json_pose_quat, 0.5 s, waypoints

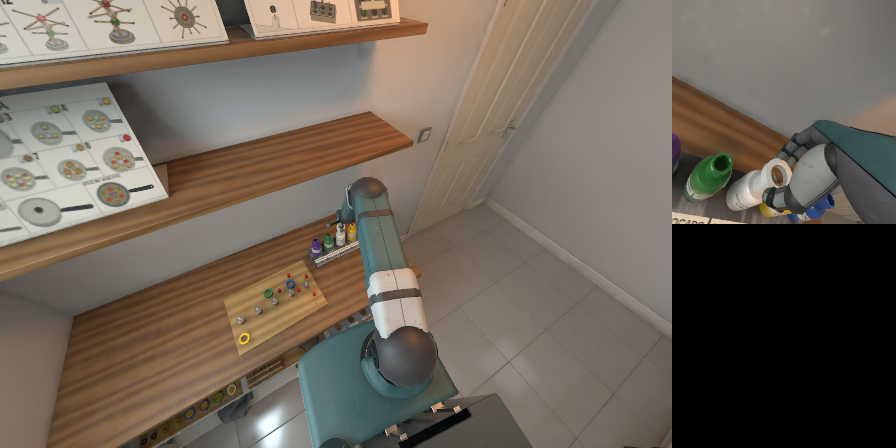R 703 -116 175, 0 0 -100, 98 -20 0, 38, tips 14 19 124, 21 72 126, 4 72 125. Base. Camera 13 148 1059, 61 -21 -76, -33 -94 0
{"arm": {"position": [0.703, -0.116, 0.175], "rotation": [0.002, 0.775, 0.633, 0.001], "gripper": 0.038, "thumb": [0.014, 0.019, 0.124], "index": [0.021, 0.072, 0.126], "middle": [0.004, 0.072, 0.125]}, "base": [0.000, 0.000, 0.000]}

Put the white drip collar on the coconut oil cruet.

{"arm": {"position": [0.703, -0.116, 0.156], "gripper": 0.023, "thumb": [0.015, 0.033, 0.122], "index": [0.021, 0.064, 0.124], "middle": [0.004, 0.067, 0.124]}}
